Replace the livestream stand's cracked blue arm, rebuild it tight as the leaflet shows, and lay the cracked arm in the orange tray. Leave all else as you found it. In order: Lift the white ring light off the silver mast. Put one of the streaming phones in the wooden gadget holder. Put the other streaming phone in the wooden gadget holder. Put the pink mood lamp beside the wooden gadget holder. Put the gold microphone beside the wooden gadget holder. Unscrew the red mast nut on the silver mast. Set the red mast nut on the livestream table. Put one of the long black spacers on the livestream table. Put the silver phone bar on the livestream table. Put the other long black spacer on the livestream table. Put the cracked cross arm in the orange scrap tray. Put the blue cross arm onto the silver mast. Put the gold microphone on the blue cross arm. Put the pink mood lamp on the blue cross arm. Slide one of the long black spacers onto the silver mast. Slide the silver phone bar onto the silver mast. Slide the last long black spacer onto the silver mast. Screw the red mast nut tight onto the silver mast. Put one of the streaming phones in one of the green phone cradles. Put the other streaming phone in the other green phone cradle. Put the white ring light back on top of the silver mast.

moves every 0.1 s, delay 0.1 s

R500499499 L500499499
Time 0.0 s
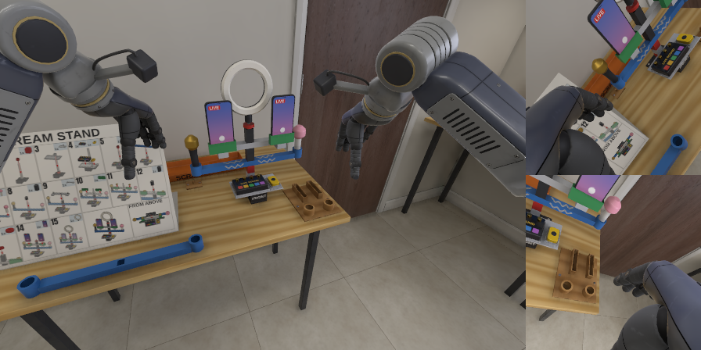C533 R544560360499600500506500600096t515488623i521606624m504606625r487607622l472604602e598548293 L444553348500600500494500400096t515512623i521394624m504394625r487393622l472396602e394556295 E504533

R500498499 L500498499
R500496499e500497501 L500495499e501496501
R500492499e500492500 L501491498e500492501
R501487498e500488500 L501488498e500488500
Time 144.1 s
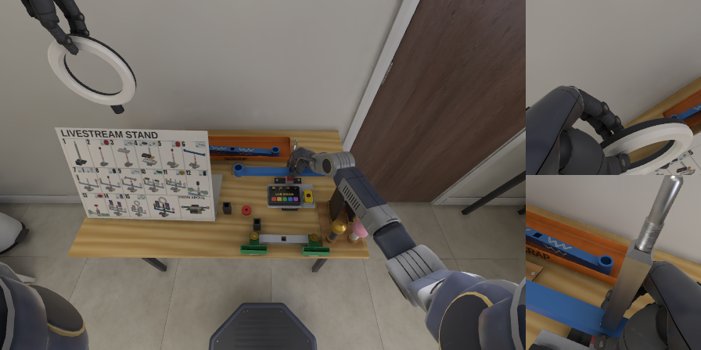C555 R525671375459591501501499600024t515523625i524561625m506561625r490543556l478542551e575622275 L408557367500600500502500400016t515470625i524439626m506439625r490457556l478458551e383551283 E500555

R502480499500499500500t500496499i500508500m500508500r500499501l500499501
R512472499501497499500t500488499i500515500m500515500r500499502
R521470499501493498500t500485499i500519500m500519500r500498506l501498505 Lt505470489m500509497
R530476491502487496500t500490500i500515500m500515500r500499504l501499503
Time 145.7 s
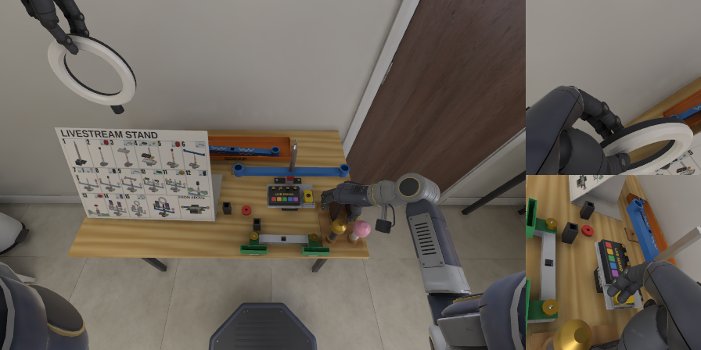C555 R556662327496600499415497552062t515508625i524585625m506585625r490540566l478539560e585625243 L408557367500600500502500400016t515470625i524439626m506438625r490457556l478458551e383551283 E500555

R505505484501492497500
R502503492500496498500
hold
hold
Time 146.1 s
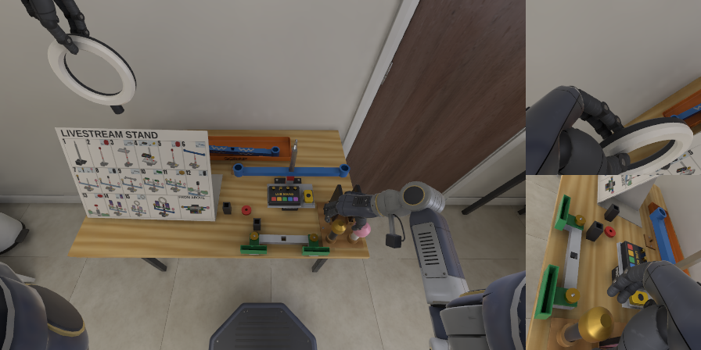C555 R558664321500600501409499542062t515508625i524585625m506585625r490540566l478539560e583626238 L408557367500600500502500400016t515470625i524439626m506438625r490457556l478458551e383551283 E500555

R501500499
Rt500503499i500495500m500496500
R501504498t500504499m500495500
R500508498t500505500i500495500
R500511498t500505500i500495500m500495500
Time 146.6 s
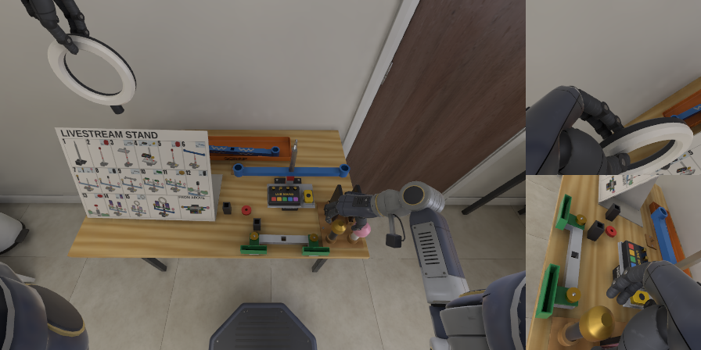C555 R558665321500600501409500542056t515511624i524581625m506582625r490540566l478539560e583626238 L408557367500600500502500400016t515470625i524439626m506438625r490457556l478458551e383551283 E500555

R500512498499500500500t500505500i500495500m500496500
R501510499t500504500i500495500m500496500
R501507499t500504500i500495500m500496500
R500504499t500504500i500495500m500496500
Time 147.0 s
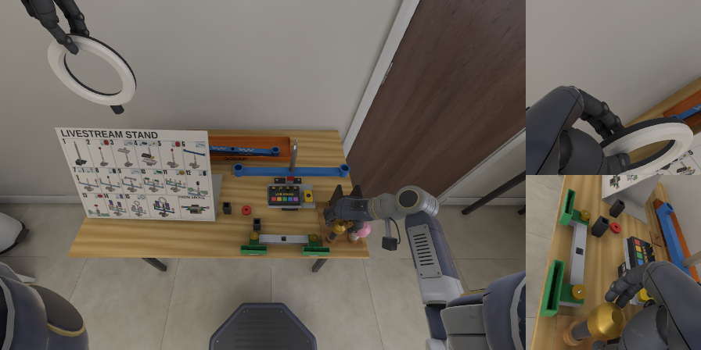C555 R558670321500600499409500542045t515516624i524576625m506577625r490540566l478539560e582626237 L408557367500600500502500400016t515470625i524439626m506438625r490457556l478458551e383551283 E500555

Ri500495500m500496500
Rt499504500i500495500m500496500
Rt500499500i500501500m500496500
Rt500499500i500501500m500496500
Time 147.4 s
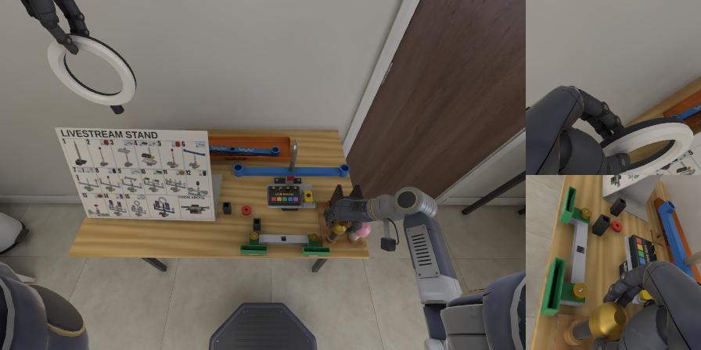C555 R558671321500600500409500542037t515519624i524571626m506572625r490540566l478539560e581626237 L408557367500600500502500400016t515470625i524439626m506438625r490457556l478458551e383551283 E500555

Rt500503500i499497500m500499500
Rt500511499i499494499m500498499r500500498l501501499
Rt501512498i499494499r500500497l501500497
Rt501512498i499494499m500496499r500500497l501500497
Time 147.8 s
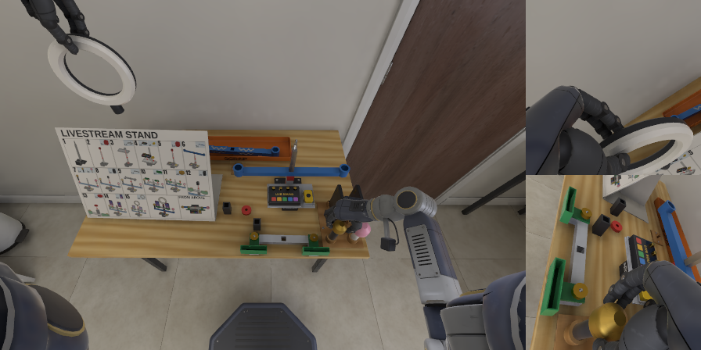C555 R558671321500600500409500542036t515519624i524570626m506571625r490540566l479539559e581626237 L408557367500600500502500400016t515470625i524439626m506438625r490457556l478458551e383551283 E500555

Rt501512498i499493499m500495499r500500497l501500497
R501498499i499492498r500500497
R501489499t501512498r500500497l500500498
R500478499t501513498m500495498r500500497l500500498
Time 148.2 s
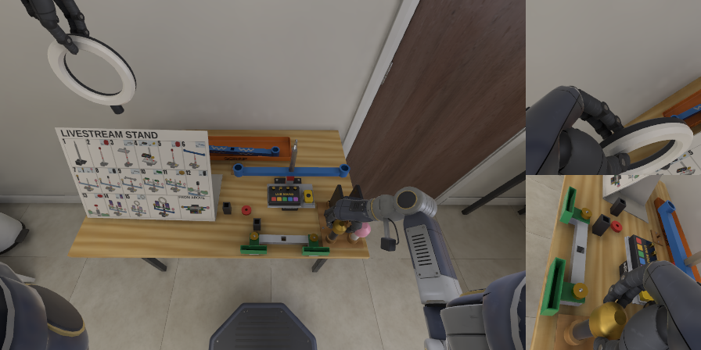C555 R558671321500600500409500542035t515520624i523570626m506571625r490540562l479539556e581626237 L408557367500600500502500400016t515470625i524439626m506438625r490457556l478458551e383551283 E500555

R496468502500501501500l500500498e513495507
R489462506500503501500t501515497m500494498r500501497l500501498e515494513
R476468515500505500500t501517496i499491498l500501498
R465477523500506500500
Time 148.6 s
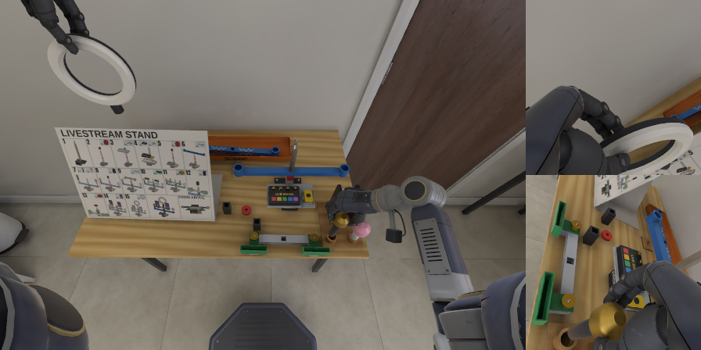C555 R556658323499600500410500544035t515520624i523570625m506570625r491540558l479540553e586625240 L408556367500600500502500400016t515470625i524439626m506438625r490457556l478458551e383551283 E500555

R460481526500508500500m499493498r499501499l500501499
R458482527501508500500
R458482527501508500500
R459482526501508500500m500493498r500502499l500501499
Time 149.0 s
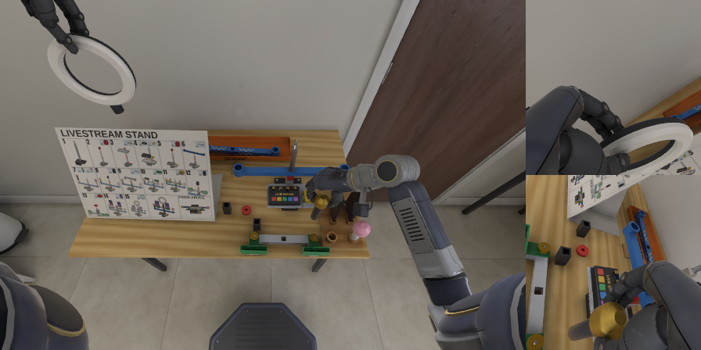C555 R539649334500600499415500553034t515521624i524570625m506570625r490541557l478541551e588623255 L408557367500600500502500400016t515470625i524439626m506438625r490457556l478458551e383551283 E500555

R459482527501508500500e498486545
R459482527501508500500e494484546
R459482527501509500500e488483546
R459482527501509500500e483482544
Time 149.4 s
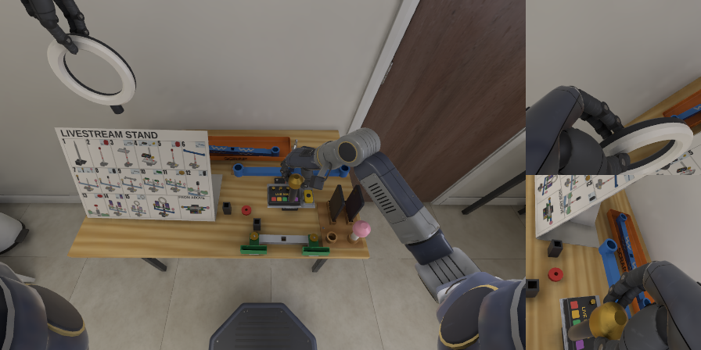C555 R520641346500600499422501563034t515521624i524570625m506570625r490543556l478542551e587617275 L408556367500600500502500400016t515470625i524439626m506438625r490457556l478458551e383551283 E500555

R459482527501508500500e478480542
R460482528501508501500e475479540
R460482528501508501500e471478538
R460482527501508500500e467476535
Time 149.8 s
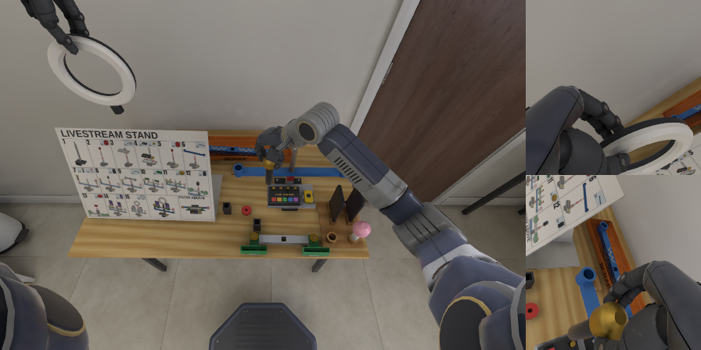C555 R501634358500600499430501572034t515521624i524570625m506570625r490543556l478542551e577608293 L408557367500600500502500400016t515470625i524439626m506438625r490457556l478458551e383551282 E500555

R460482527502509500500e464474531
R462486527502508500500
R471501521501506500500
R482516514501505500500
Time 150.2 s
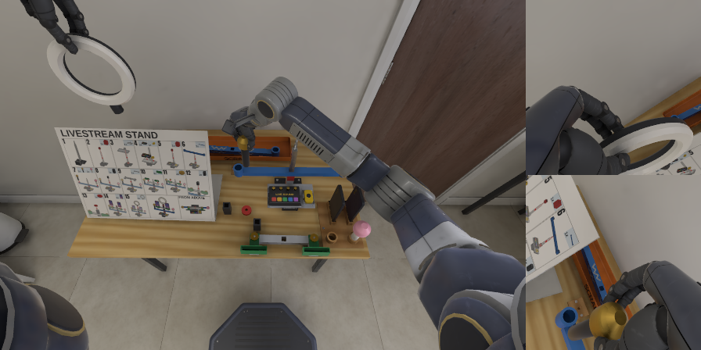C555 R483626369500600499439500579034t515521624i524570625m506570625r490543556l478542551e562597307 L408557367500600500502500400016t515470625i524439626m506438625r490457556l478458551e383551282 E500555

R493520507
R501516502
R504508500
hold
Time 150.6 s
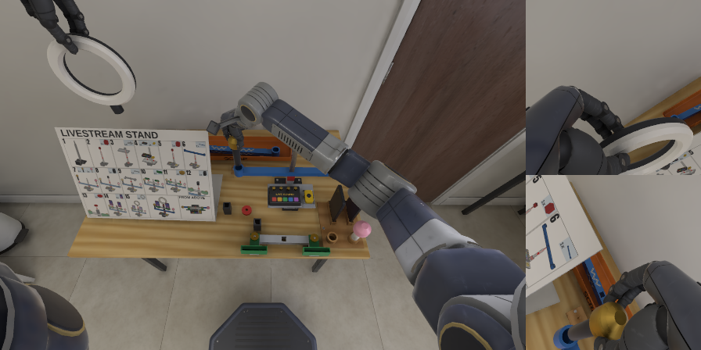C555 R477633373500600500443500582034t515521624i524570625m506570625r490543556l478542551e556597307 L408557367500600500502500400016t515470625i524439626m506438625r490457556l478458551e384551282 E500555

hold
hold
R499502499499500499500
R498505498
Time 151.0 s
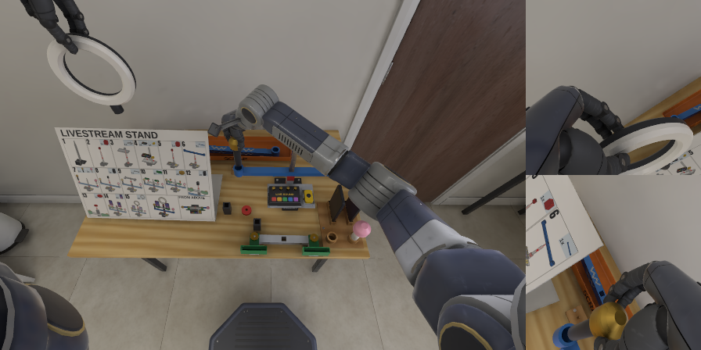C555 R478634374500600500443500582034t515521624i524570625m506570625r490543556l478542551e556598307 L408556367500600500502500400016t515470625i524439626m506438625r490457556l478458551e383551282 E500555

R499505498499500499500
R501505499
R502504499
R502505498
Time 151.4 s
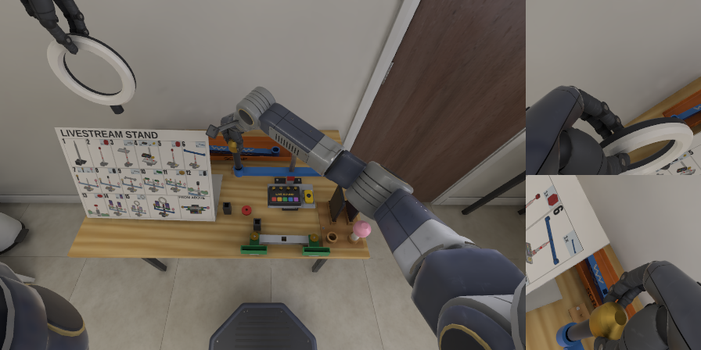C555 R477637373501600498443502582034t515521624i524570625m506570625r490543556l478542551e555598307 L408557367500600500502500400016t515470625i524439626m506438625r490457556l478458551e384551282 E500555

R501506498
R501508498
R501510499
R501511499
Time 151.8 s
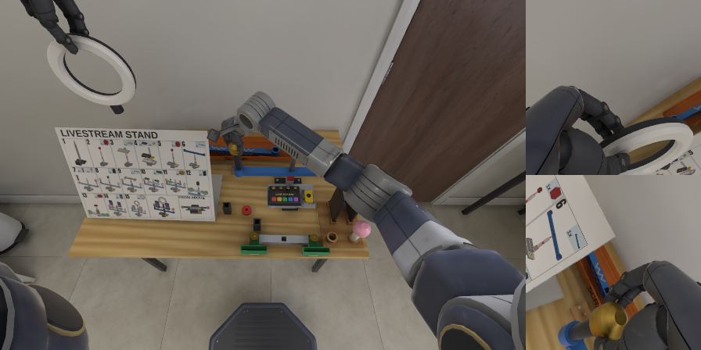C555 R477640373501600498443502582034t515521624i524570625m506570625r490543556l478542551e554599306 L408556367500600500502500400016t515470625i524439626m506438625r490457556l478458551e383551282 E500555

R501510499 Lt504472489i497519492m499510496
R501509498
hold
hold
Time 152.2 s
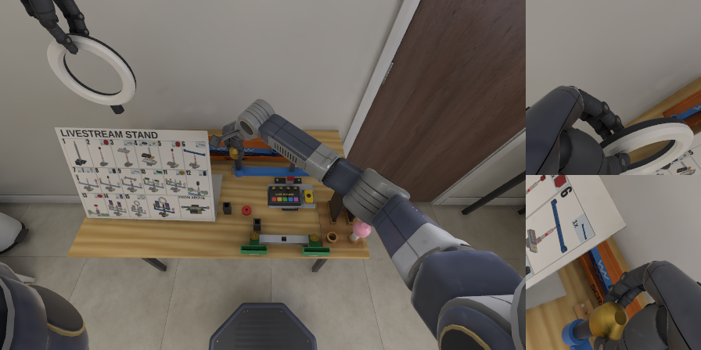C555 R477645373501600498443502582034t515521624i524570625m506570625r490543556l478542551e554601305 L408557367500600500502500400016t515470625i524439626m505438625r490457556l478458551e384551282 E500555

hold
R502499499
hold
R502499499
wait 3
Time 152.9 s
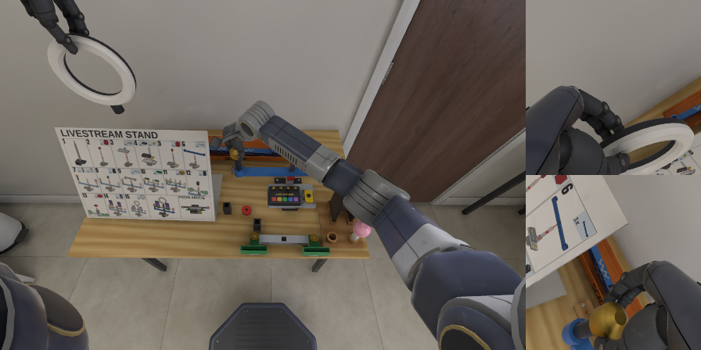C555 R477645373501600498443502582034t515521624i524570625m506570625r490543556l478542551e554601305 L408557367500600500502500400016t515470625i524439626m505438625r490457556l478458551e384551282 E500555

R501498499t501508499i500495499m500496499
Rt499500500i500499500m500499500
R501497499t500499500i500502500m500502500
R501495499t500498500i500503500m500503500
R501487498t500497500i500504500m500504500
R503479497500499500500t500493500i500509500m500508500r500499502l500499501e504491506
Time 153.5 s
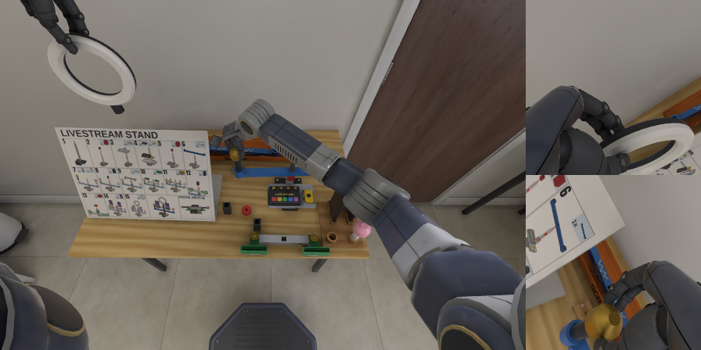C555 R477644373501600498443502582039t514518624i524573626m506573625r490543556l478542551e554601305 L408557367500600500502500400016t515470625i524439626m505438625r490457556l478458551e384551282 E500555

R513473493500496500500t501486500i500516500m500515500r500497504l501498505
R524472487500492500500m500513500r500499505l500499504
R536478480500488501500r500499503l501498504
R545486476500485501500t500498500m500503500r500500502l501499504
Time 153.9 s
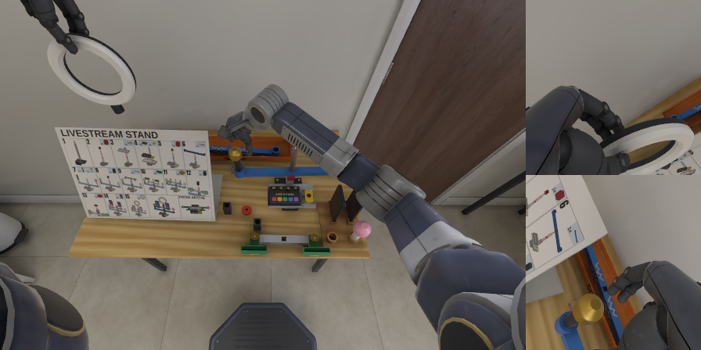C555 R484633370501600499436501577067t515505625i524588626m506587625r490541560l478540555e561599306 L408557367500600500502500400016t515470625i524439626m505438625r490457556l478458551e384551282 E500555

R548493474499484500500r500500502l501499504
R547499474499483500500r500500502e535510477
R546507474499483500500r500500502e532511474
R545514474499484500500r500500502l500500501e528514471
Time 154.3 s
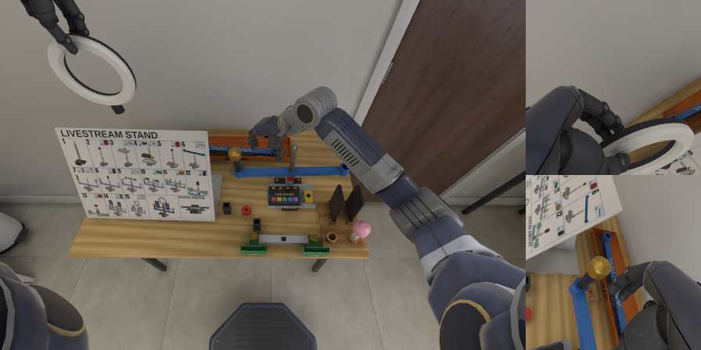C555 R504631360501600500420501559069t515504625i524589626m506589625r490541563l479539559e577605297 L408557367500600500502500400016t515470625i524439626m505438625r490457556l478458551e383551283 E500555

R544519475499484500500r500500502
R544521476499484500500
R543522476499485500500r500499501
R542523477500485500500r500499501
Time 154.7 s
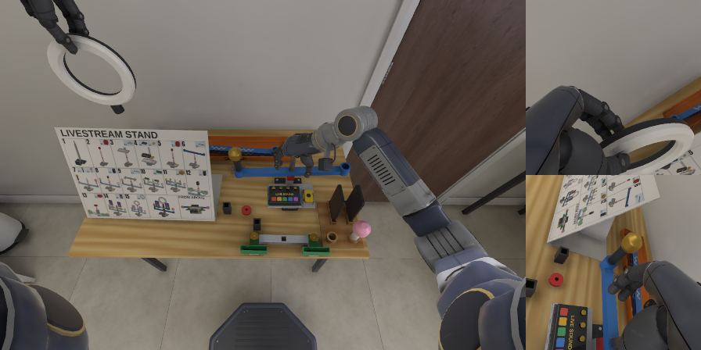C555 R523638350501600500408501539069t515504625i524589626m506589625r490541565l479539559e587611283 L408556367500600500502500400016t515470625i524439626m505438625r490457556l478458551e383551283 E500555

R542523477500485500500
R542522477499485500500
R542522477499485500500e510502478
R542523477499486500500e510500480
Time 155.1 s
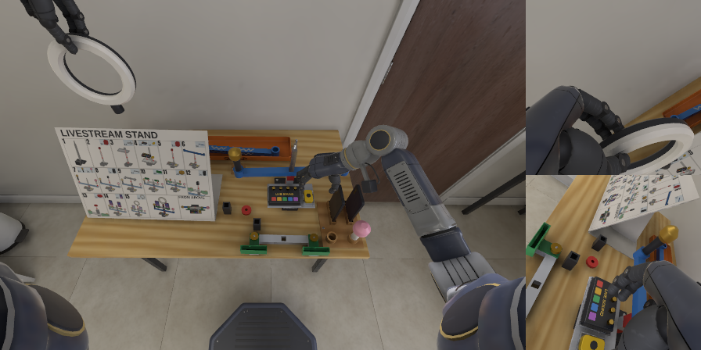C555 R541649340500600500402500517069t515504625i524589626m506589625r490540566l479539559e592616270 L408556367500600500502500400016t515470625i524439626m505438625r490457556l478458551e383551283 E500555

R543522477499486500500e509500483
R542522477500485500500e509499485
R542522477500485500500
R541521477499485500500
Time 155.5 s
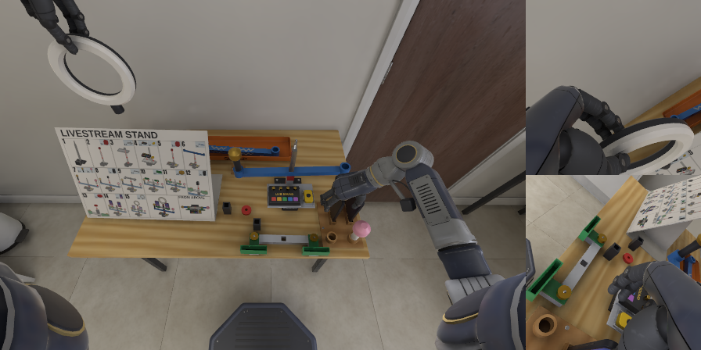C555 R559659330500600500400500495069t515504625i524589626m506589625r490540566l479539559e596616261 L408556367500600500502500400016t515470625i524439626m505438625r490457556l478458551e383551283 E500555

R538519479499487500500
R533516482500489500500
R523512487500492500500
R513507492500495499500
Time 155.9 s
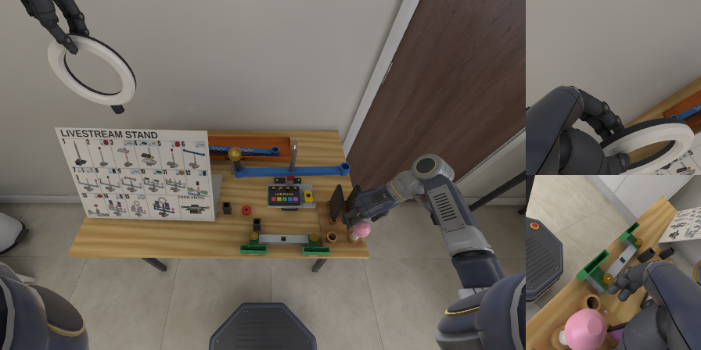C555 R575667322499600500403499477069t515504625i524589626m506589625r490540566l479539559e598615257 L408556367500600500502500400016t515470625i524439626m505438625r490457556l478458551e383551283 E500555

R506503496
hold
R500499499
hold
hold
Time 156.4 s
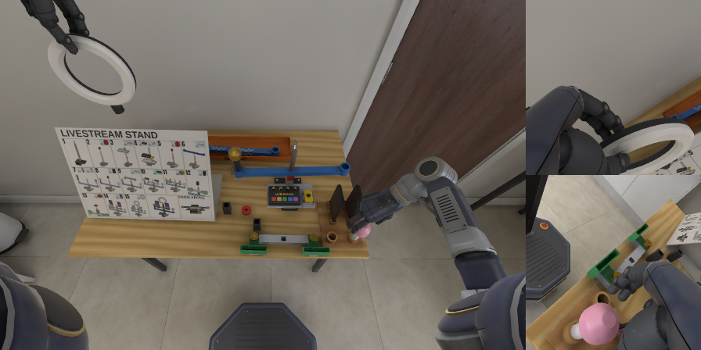C555 R577668321500600500403500474069t515504625i524589626m506589625r490540566l479539559e599615256 L408556367500600500502500400016t515470625i524439626m505438625r490457556l478458551e383551283 E500555

hold
R499500499
R498500499
Lt505472489i496520491
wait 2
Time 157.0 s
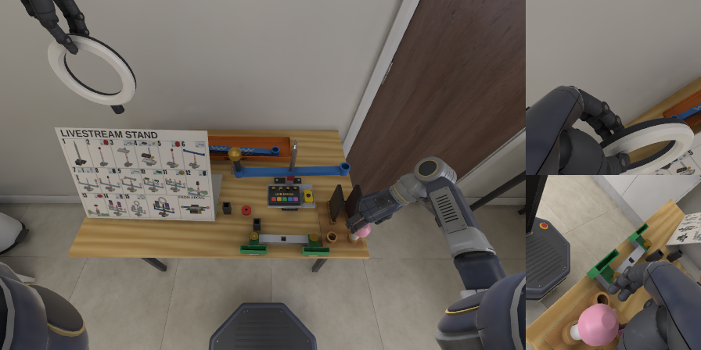C555 R577668321500600500403500475069t515504625i524589626m506589625r490540566l479539559e599615256 L408556367500600500502500400016t515470625i524440626m505438625r490457556l478458551e383551283 E500555

R500504499500499500500t500504500i500496500m500495500
R500508499
R501511499t500504500i500496500m500495500
R501512499500500501500t500504500i500496500m500495500
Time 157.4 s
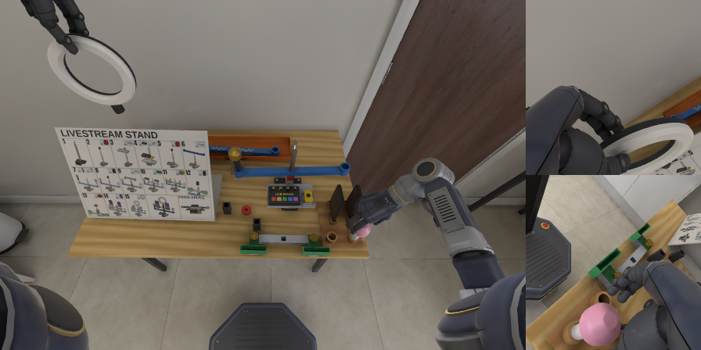C555 R577670321500600500404500474063t515507625i524586626m506585625r490540566l479539559e599615257 L408556367500600500502500400016t515470625i524440626m505439625r490457556l478458551e383551283 E500555

R500511499t500504500i500496500m500495500
R500508499t500504500i500496500m500495500
Rt500504500i500495500m500495500
Rt500504500i500495500m500495500
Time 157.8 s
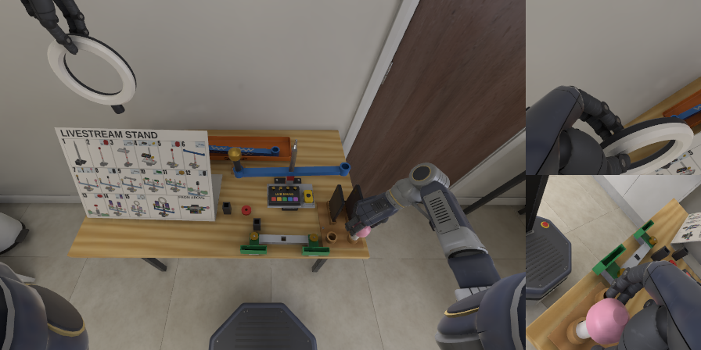C555 R577675321499600500404499474054t515511625i524581626m506579625r490540566l479539559e598616257 L408556367500600500502500400016t515470625i524440625m505439625r490457556l478458551e383551283 E500555

Rt500504500i500495500m500495500
Rt500504500i500494500m500495500
Rt500499500i500494500m501500500
Rt500499500i500497500
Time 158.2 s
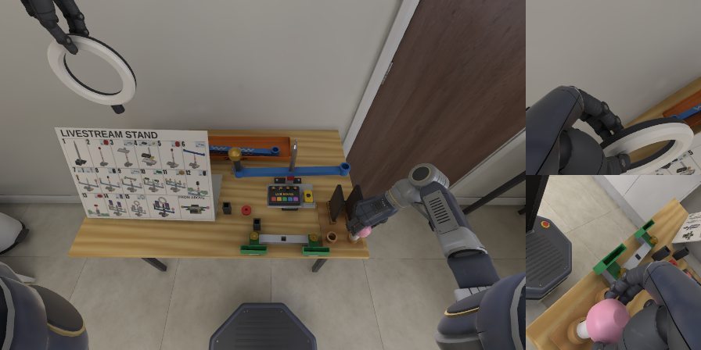C555 R577675321499600500404499474045t515515625i524575626m506575626r490540566l479539559e598616257 L408556367500600500502500400016t515470625i524440625m505439625r490457556l478458551e383551283 E500555

Rt500507499i499497499m500497499
Rt501516498i499495499m499493498r500500497l500500498
Rt501520497i499493499m499491498l501500497
Ri499492498r500500497
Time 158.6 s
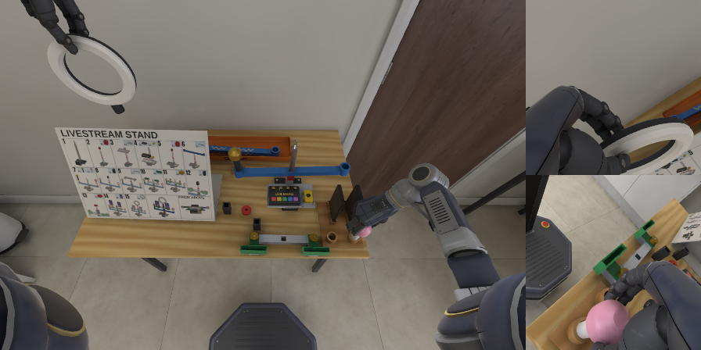C555 R577675321499600500404499474043t515516624i524573625m506574625r490540565l479539559e598616257 L408556367500600500502500400016t515470625i524440625m505439625r490457556l478458551e383551283 E500555

R500498499t501518497i499490498m500490498r500500497l501501497
R500490499m500490497r500500497e505496501
R501479499r500500497l500500498
R502467500r500500497l500500498
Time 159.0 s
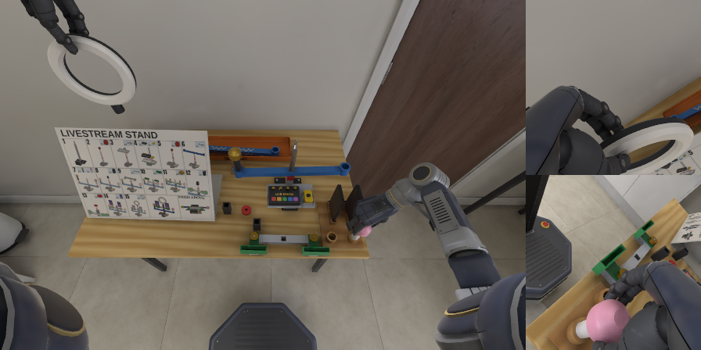C555 R577673321499600500404499474042t515516624i524573625m506573625r490540561l479540555e598615257 L408556367500600500502500400016t515470625i524440625m505439625r490457556l478458551e383551283 E500555

R505459503500502500500
R511456509500504500500r500501498l500501498
R516457515500505500500
R519457520500506500500e517476519
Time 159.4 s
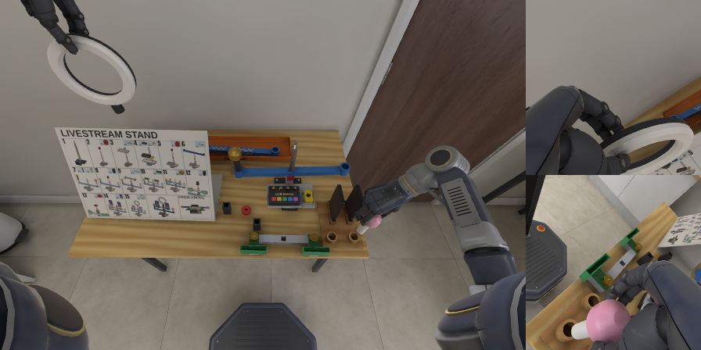C555 R579657323500600500403500476041t515516625i524573625m506573625r490540558l479540553e602611258 L408556367500600500502500400016t515470625i524440625m505439625r490457556l478458551e383551283 E500555

R518458523500508500500r499501499l500501499e521468519
R512461529500510500500e516469522
R504465535500512500500e507475527
R494473540500514500500r500502499e499481530
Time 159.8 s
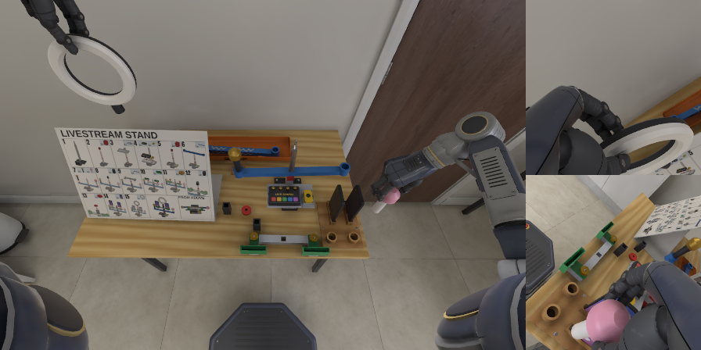C555 R586639334500600500401500488041t515516625i524573625m506573625r490541557l478541552e610600267 L408557367500600500502500400016t515470625i524440625m505439625r490457556l478458551e383551283 E500555

R485481543500515500500e494485531
R480487544501516500500e491488531
R478490545501516500500e486491530
R478493545501515500500e482492531 Lt504471489m501509497
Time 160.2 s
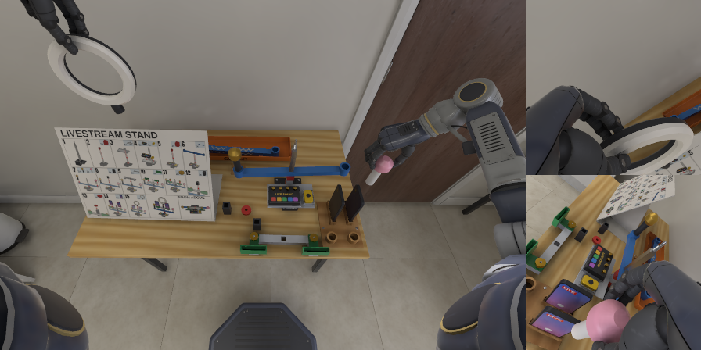C555 R581630353499600499401499510041t515516625i524573625m506573625r490543556l478541551e608592280 L408557367500600500502500400016t515470625i524440625m505439625r490457556l478458551e383551283 E500555

R478498542501514500500
R484510531501512499500
R490521518501508499500
R496522507
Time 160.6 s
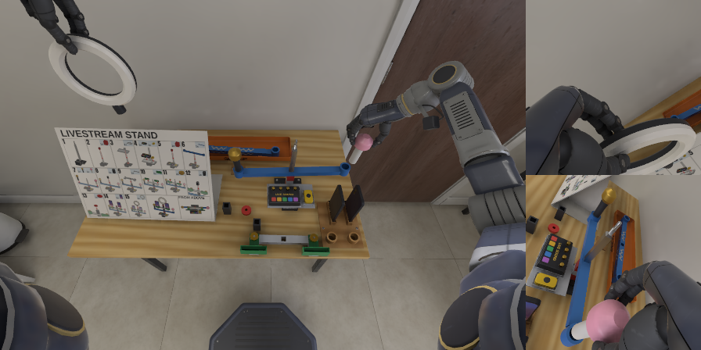C555 R572629371499600499405499531041t515516625i524573625m506573625r490543556l478541551e601590291 L408557367500600500502500400016t515470625i524440625m507438626r490457556l478458551e383551282 E500555

R499516501
R501508498
hold
hold
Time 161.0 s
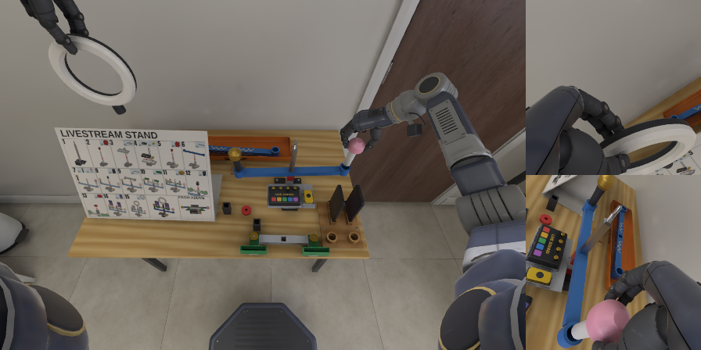C555 R571637373499600500406499533041t515516625i524573625m506573625r490543556l478541551e598592292 L408556367500600500502500400016t515470625i524440625m507438626r490457556l478458551e383551282 E500555

R500499499
R499500499
R497501499500500498500 Li497519492m499510495
R495502499500500496500
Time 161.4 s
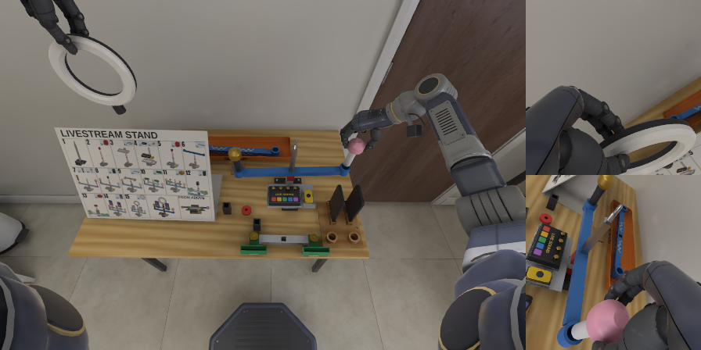C555 R571637373500600500406500534041t515516625i524573625m506573625r490543556l478541551e598592292 L408557367500600500502500400016t515470625i524440625m507438626r490457556l478458551e383551282 E500555

R495503499501500495500
R495503498501500495500
hold
Lt506471489
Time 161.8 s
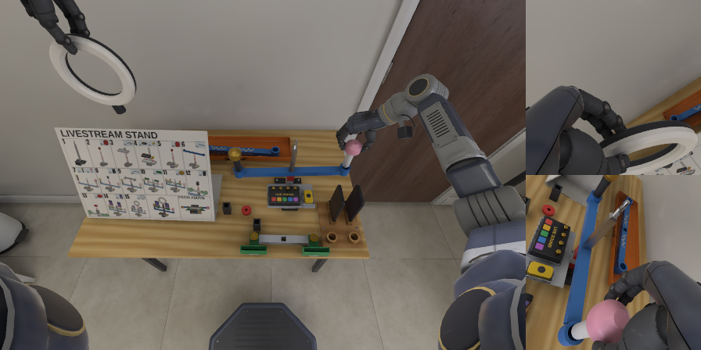C555 R569638373507600501406506534041t515516625i524573625m506573625r490543556l478541551e598593292 L408557367500600500502500400016t514470625i526441625m507438625r490457556l478458551e383551282 E500555

hold
hold
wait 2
Rt500519496
hold
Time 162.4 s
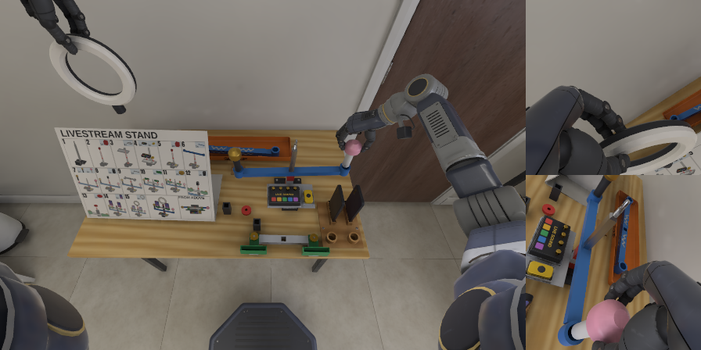C555 R569638373507600501406506534041t515516625i524573625m506573625r490543556l478541551e598593291 L408557367500600500502500400016t515470625i526440625m507438625r490457556l478458551e383551282 E500555

Lt507471489i494519492
hold
hold
R501500498
